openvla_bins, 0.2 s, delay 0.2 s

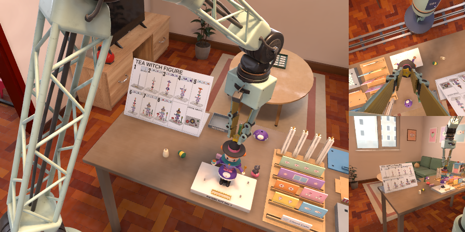R 216 62 926, -3 75 66, -68 -50 54, 30. Camera 956, 3 -75 -66

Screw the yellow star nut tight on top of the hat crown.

127 128 128 129 127 128 68
